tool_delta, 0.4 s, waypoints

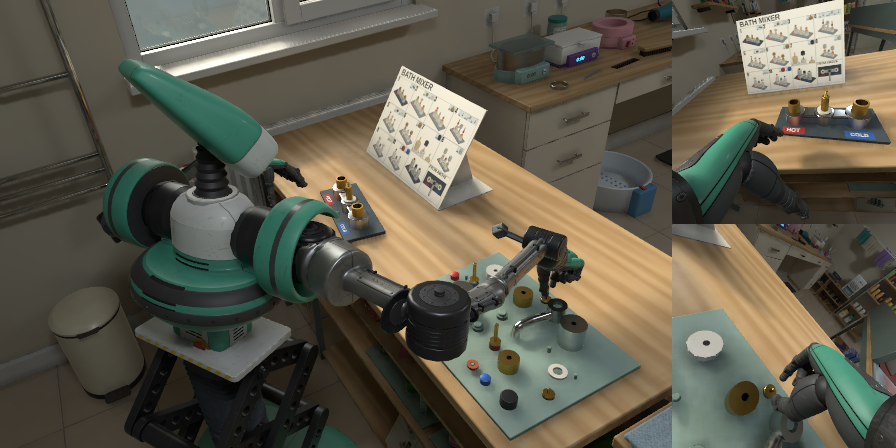R 383 876 928, 0 100 0, 67 0 74, 12, tips 15 28 125, 15 65 126, 6 44 74, -10 40 66, -22 39 60. L -219 853 1363, 36 89 -29, -70 5 -72, 96, tips 15 12 123, 21 -106 124, 4 -106 125, -13 -107 122, -28 -104 102. Base. Camera 927, -6 58 81, 100 10 0

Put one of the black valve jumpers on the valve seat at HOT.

R500500517500500500488t500508500i501490500m500500501r500500500l501500499 B500500500
